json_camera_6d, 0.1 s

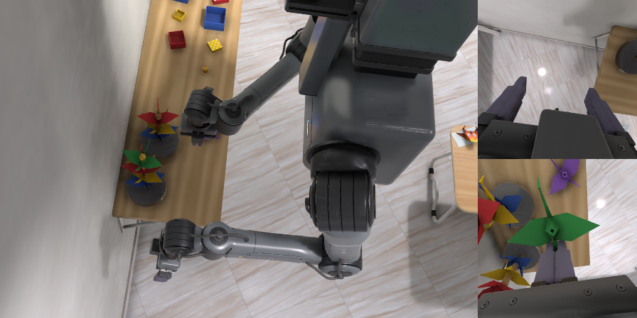R -117 -54 1651, -10 37 92, 99 9 7, 5. L -191 249 1468, -30 37 88, 8 -91 41, 94. Base. Camera 2484, 10 -40 -91
{"right": {"position": [-0.117, -0.054, 1.651], "rotation": [0.058, -0.924, 0.379, 0.993, 0.092, 0.074], "gripper": 0.005}, "left": {"position": [-0.191, 0.249, 1.468], "rotation": [-0.950, -0.197, -0.241, 0.084, -0.908, 0.410], "gripper": 0.094}, "base": [0.000, 0.000, 0.000]}

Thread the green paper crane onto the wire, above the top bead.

{"right": {"position": [-0.151, -0.078, 1.611], "rotation": [0.237, -0.892, 0.385, 0.967, 0.253, -0.010], "gripper": 0.006}, "left": {"position": [-0.192, 0.250, 1.468], "rotation": [-0.950, -0.197, -0.241, 0.084, -0.908, 0.410], "gripper": 0.094}, "base": [0.000, 0.000, 0.000]}
